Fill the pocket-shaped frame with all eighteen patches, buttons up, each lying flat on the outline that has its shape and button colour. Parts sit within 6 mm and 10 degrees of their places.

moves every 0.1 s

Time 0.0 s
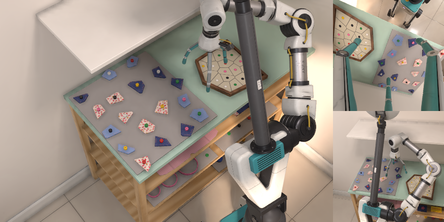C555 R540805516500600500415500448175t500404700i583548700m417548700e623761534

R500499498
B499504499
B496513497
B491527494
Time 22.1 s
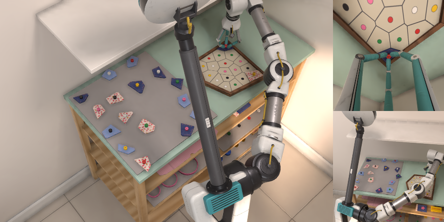C555 R573853598499599512416493554011t500490699i510506700m489506699e611806511

R499503501
hold
hold
hold
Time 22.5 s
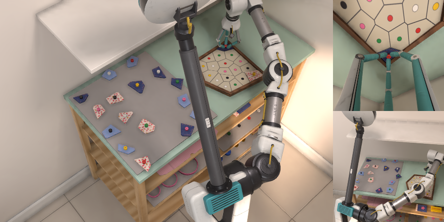C555 R573854598499599512416493554011t500490699i510506699m489506699e611807511

Rt500502499i495498498m505498498
R500498498t500501500i500500501m501500500
R500497498t500499500i501501500m499501500
R500496498t500498500i502501500m499501500
R500492498t500498500i502501500m498501500
R499487497t500497500i502501500m498501500
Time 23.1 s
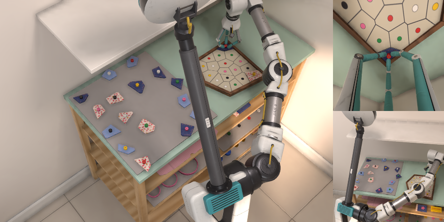C555 R573853598499599512416493554016t500487699i513507700m487508700e611806511

R493483492500499500500t500496500i504502500m497501500
R486482486500498500500t500496500i503502500m498501500
R475485475499496500500
R465488465499495500500
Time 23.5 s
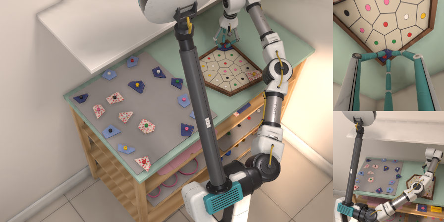C555 R568848594499599512415493552023t500483699i516509700m484509700e610804511

R454493455499493500500e505499498
R447496448498492500500e502498498
R442497443498491500500
R441498442498491500500t500499501
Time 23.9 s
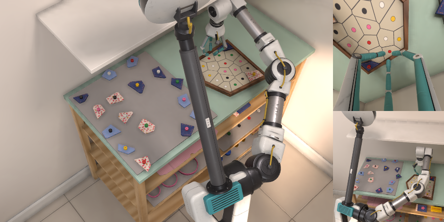C555 R550846578498599511410494544024t500482699i516509700m484509700e612802510

R440499441498490500500
R440499441498490500500
R440499441497490500500
R441498442497491500500
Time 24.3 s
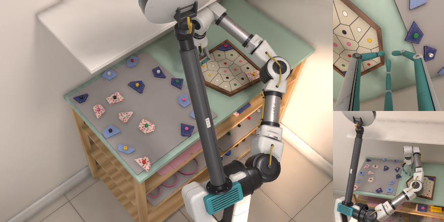C555 R530847559498600508406495534024t500481700i516509700m484509700e607802511

R441499442498491500500
R440498442498491500500
R440499442498491500500e461494501
R440499442498491499500e459486496
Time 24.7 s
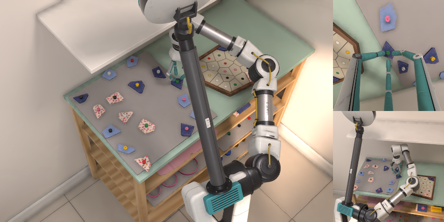C555 R511847541498600506403496524024t500481700i516509700m484509700e596800512

R441499442498490499500e458470488
R441498442498490499500
R441498442498491500500
R441499443498491500500e450466475
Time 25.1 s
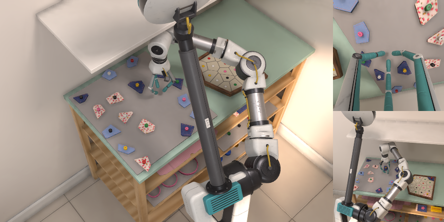C555 R491847522499600504401498513024t500481700i516509700m484509700e581791507

R441500443498491500500e449469473
R441497442499491500500e446477473
R440498442499491500500e442492477
R440500443499491500500e441499477
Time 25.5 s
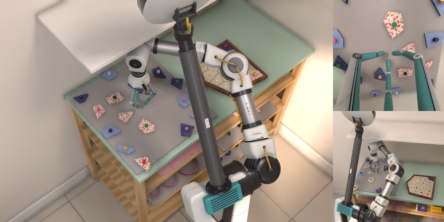C555 R471846504499600502400499503024t500481700i516509700m484509700e564781498

R440500443499490500500
R442500442499490500500
R446502446499491499500
R452505452499493499500
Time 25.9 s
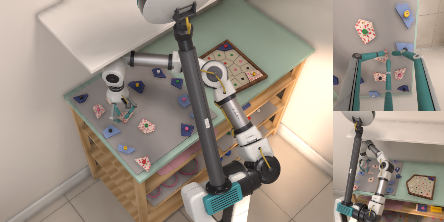C555 R452847486500600501400500492024t500481700i516509700m484509700e544782489

R462506462499494500500
R472507473
R484504484
R493502492
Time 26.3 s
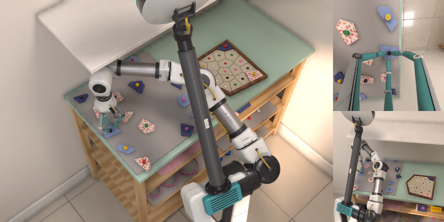C555 R443849478500600500401500488024t500481700i516509700m484509700e533785483

R498500497500499500500
hold
hold
hold
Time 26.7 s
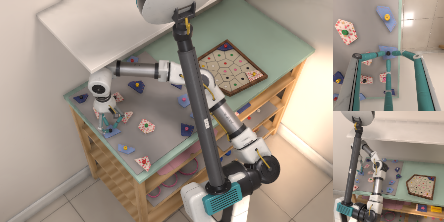C555 R443849477500600500401500487024t500481700i516509700m484509700e532785482

R501508498
R501515498
R501518498
R501514499t500504500i497498500m503498500
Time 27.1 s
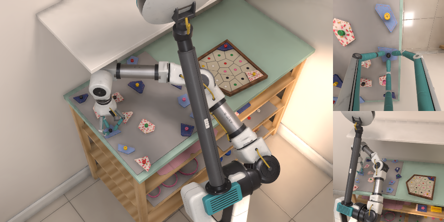C555 R443854477500600500401500487024t500482700i516509700m484509700e532786484

R501508499t500506500i495497500m505497500
R500504499t500506500
Rt500506500i495497500m505497500
Rt500506500i495497500m505497500
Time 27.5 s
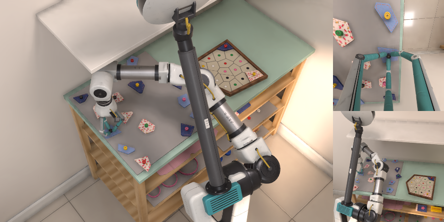C555 R443855477500600500401500487012t500488701i511507700m489506700e533787484

Rt500503499i498498499m502499499
Rt500507497i493495497m507496497
Rt500508496i490494495m510494495
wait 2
Ri491495497m509495497
R500497499
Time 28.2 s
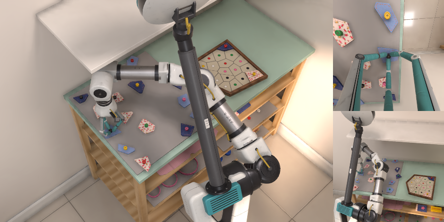C555 R443855477500600500401500487010t500489699i510506699m490506699e533787484

R500491499
R504483501
R511477504500501500500
R522476512
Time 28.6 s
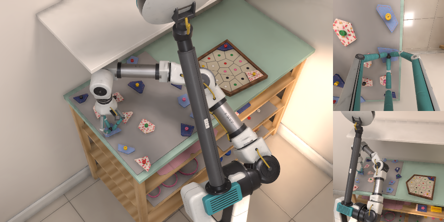C555 R444852478500600500401500488010t500489699i510506699m490506699e534785484

R535481520500502500500
R548487528500503500500
R559493535500504500500
R566496539500504500500
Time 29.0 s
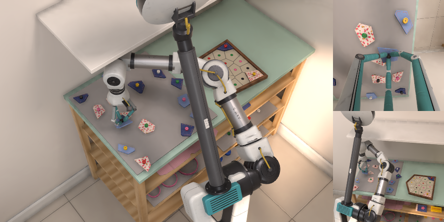C555 R458847486500600500400500491010t500489699i510506699m490506699e548781491

R570498540500504500500e567497529
R571499541500504499500
R571499540500504499500
R570499540500504499500
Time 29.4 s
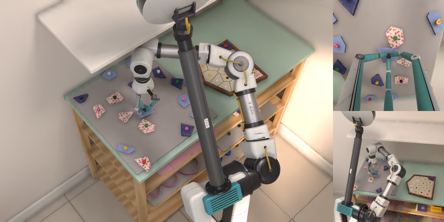C555 R481846500499600500400499495010t500489699i510506699m490506699e571780500

R569499540500504499500
R569499541500504499500
R569499540500504499500e561511507
R570499540500504499500
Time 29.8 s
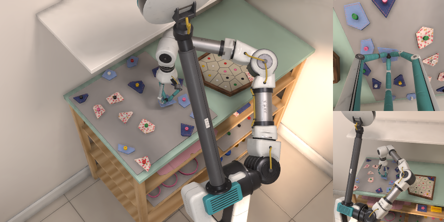C555 R504847513499600500400499500010t500489699i510506699m490506699e593783503

R570498540500504499500
R569498540500504499500
R569499541500504499500
R569499541500504499500e549516494
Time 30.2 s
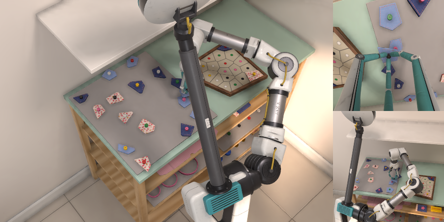C555 R527847526500600500400500504010t500489699i510506699m490506699e613788503

R570499541501504499500
R570498541501504499500
R570499540501504499500e540526495
R569499541500504499500e536527495
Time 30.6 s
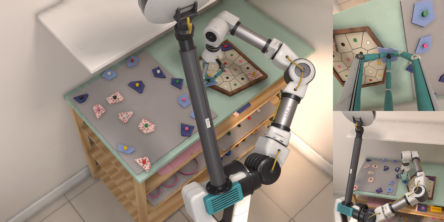C555 R551846540500600500400500509010t500489699i510506699m490506699e628793500

R569499540500504499500
R570499541500504499500
R570498540501504499500
R567499538501504500500
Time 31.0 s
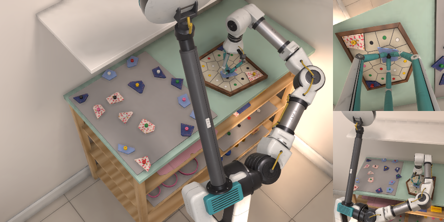C555 R574847554500600500401500513010t500489699i510506699m490506699e638800497

R561501535501504500500
R550503529500503499500e508507497
R538504522t500506498m509494496e503503499
R524503514501501499500
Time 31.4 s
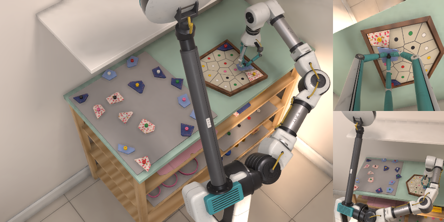C555 R592848564500600499401500517010t500489699i510506699m490506699e643803496

R513501506501501499500
hold
hold
hold
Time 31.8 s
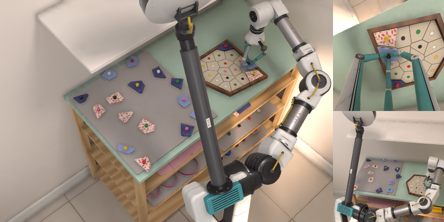C555 R595849566500600500402500518010t500489699i510506699m490506699e643803495

R499503499
R499508500
R499511500500499500500
R500511499
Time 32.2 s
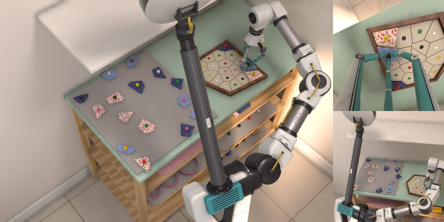C555 R595851566501600500401501517010t500489699i510506699m490506699e644804495

R502509498
R503506497
R503504498
R502501498
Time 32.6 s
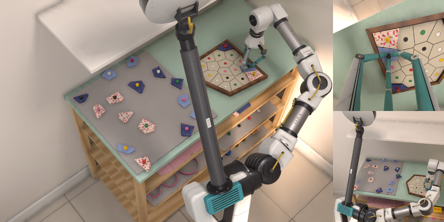C555 R596854566500600500401500517011t500489699i510506699m490505699e645806495

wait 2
Rt500503499i495497498m505498498
R500498498t500499500i500499500m501500500
Ri501500500m499500500
R500496499t500498500i502501500m499501500
R499492499t500498500i502501500m498501500
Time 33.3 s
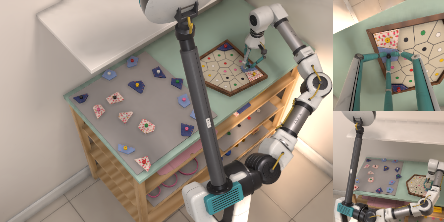C555 R596854566500600500401500517015t500487699i512507700m488507699e645806495

R498487498t500497500i502501500m498501500
R491483494501499500500t500496500i503502500m496502500
R482481489501498500500
R467483481500496500500t500498500i502501500
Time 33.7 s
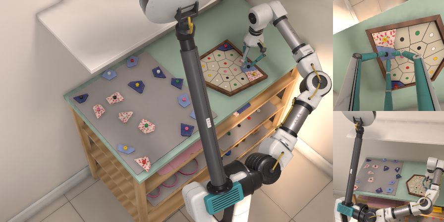C555 R593849565500600501401500516023t500483699i515509700m485509699e644804495

R454487473500493500500t500499500
R442492463500491500500e484490507
R435496455500490500500e483490507
R431497448500489501500e481490508
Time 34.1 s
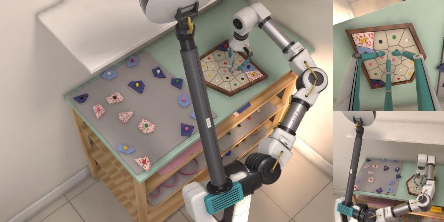C555 R575846553501600501400501506024t500482699i515509700m484509700e640801497

R432498444499489501500e479491509
R434499440499489501500e478491509
R438499437499489500500e477489508
R441499433499488500500e475489508
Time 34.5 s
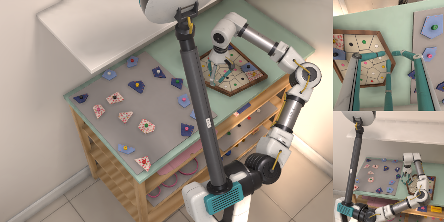C555 R553847534501600501400501493024t500482699i516509700m484509700e633797499

R445499430499488501500e474488507
R449498427499488501500e474486505
R453498425499489501500e472486505
R458498422500489501500e472486504
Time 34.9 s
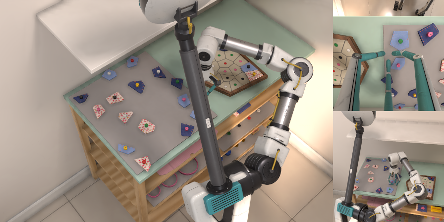C555 R536846511500600501402501480024t500482699i516509700m484509700e624791501

R462500422499489500500e469486504
R468502425499489500500e470487503
R473504433499491500500e473486501
R481507446499493501500e478492501
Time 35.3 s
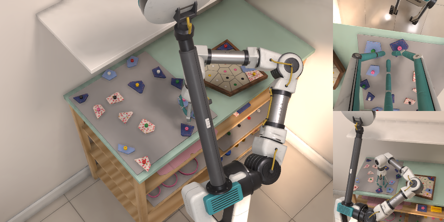C555 R525848488501600501405501469024t500482699i516509700m484509700e613785501

R487507460499495501500
R493505476
hold
R499500496
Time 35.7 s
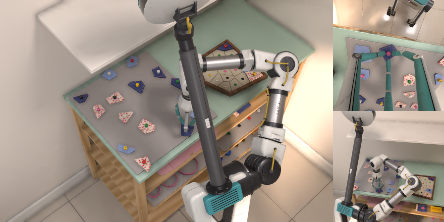C555 R523849480500600500406500466024t500482699i516509700m484509700e609783501

hold
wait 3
R500499500
hold
hold
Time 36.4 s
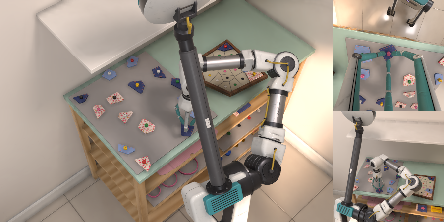C555 R523849480500600500406500466024t500482699i516509700m484509700e609783501

hold
hold
R500507499
R500515498
R500518498
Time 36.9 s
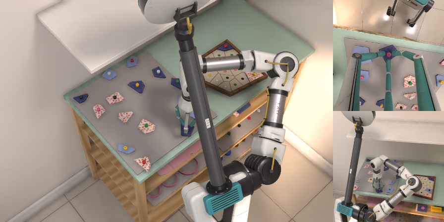C555 R523852480500600500406500466024t500482699i516509700m484509700e609784502

R499514498t500503500i497498500m503499500
R499507498t500505500i496497500m504498500
R499503499t500505500i496497500m504498500
Rt500505500i495497500m504497500
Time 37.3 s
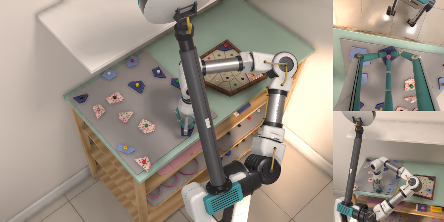C555 R523855480500600500406500466014t500487700i511506700m488507700e609786503

R500500499t500505500i495498500m504497500
Rt500501500i499500500m501500500
Rt500504498i494497497m506497497
Rt500507497i491495496m509495496
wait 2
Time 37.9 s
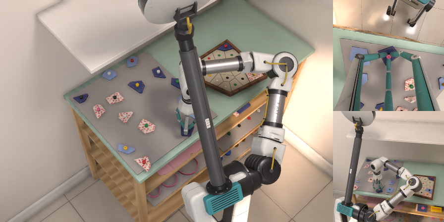C555 R523855480500600500406500466011t500489699i510506699m490506699e609786503

R499493499
R500487500
R501479506500501500500m508495497
R504476516500503500500
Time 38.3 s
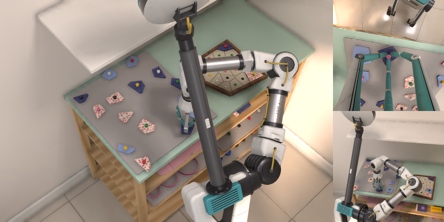C555 R523851481500600500406500466011t500489699i510506699m489506699e609785502

R508479531500505500500
R512484545500507500500
R517491558501510499500e523511500
R522495566501511499500
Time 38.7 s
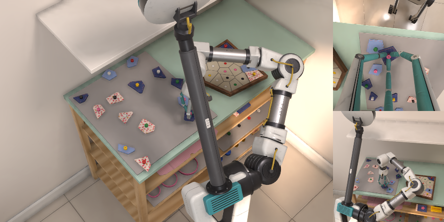C555 R527847496500600499403500474011t500489699i510506699m489506699e614787502

R527497571501513500500
R530498572501513500500
R534499572501513500500
R536499570501513499500e518514500
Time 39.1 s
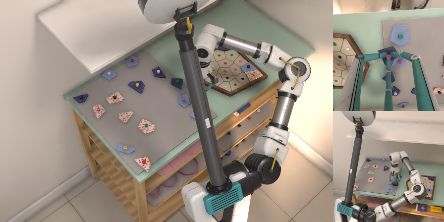C555 R537847520499600499401499488011t500489699i510506699m489506699e622792502

R539499568501513500500e517512499
R542499566501513500500
R545499564501513500500
R547499562501513499500i492494497m509496497
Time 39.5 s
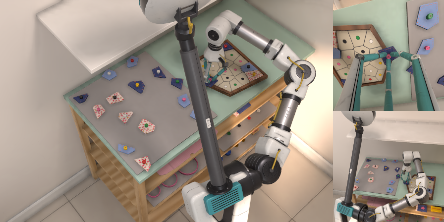C555 R552847542499600499400499503011t500489699i510506699m489506699e628795501

R550499560501514499500
R552498558501514500500
R555498555501513500500e505506500
R557499553501513500500
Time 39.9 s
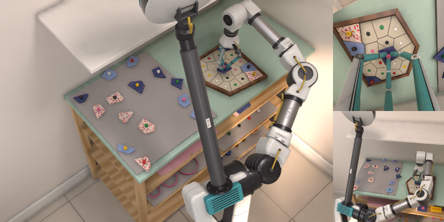C555 R569847561499600499402499519011t500489699i510506699m490506699e631798501

R554500548501512499500
R549501540501510499500
R539503530501508499500
R529504521501506499500
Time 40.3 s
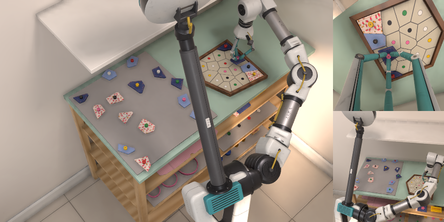C555 R585848575499600499404499530011t500489699i510506699m490506699e631800501

R517503511
R508501504
hold
hold
hold
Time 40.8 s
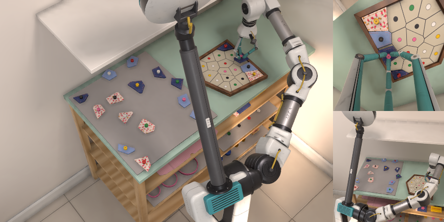C555 R588849577500600500405500532011t500489699i510506699m490506699e631800501

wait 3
R499498498
hold
hold
R499502498500499500500m508495497
R499507498
R500511498
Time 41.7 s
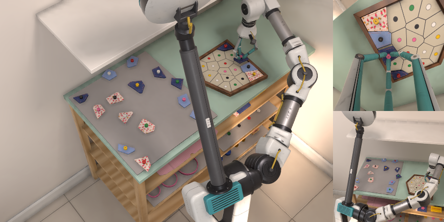C555 R588850577500600500405500531011t500489699i510506699m490506699e632801501

R500511498
R502509498
R503506497
R503504497
